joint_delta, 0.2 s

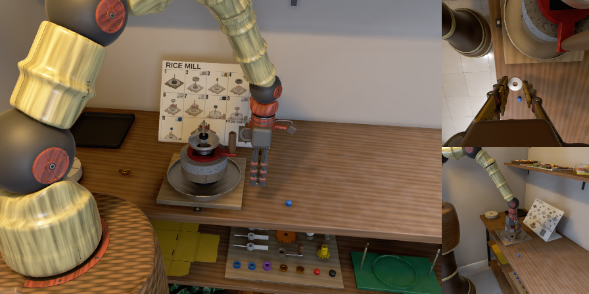R joints 46 37 33 77 1 33 -124, 461 -445 113, -1 1 -100, 98 -22 -1, 34. Torso joints 393. Base. Camera -502 -225 840, 84 -9 -54, -11 -99 1

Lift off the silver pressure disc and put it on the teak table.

R502547512474499462499466 B500500500
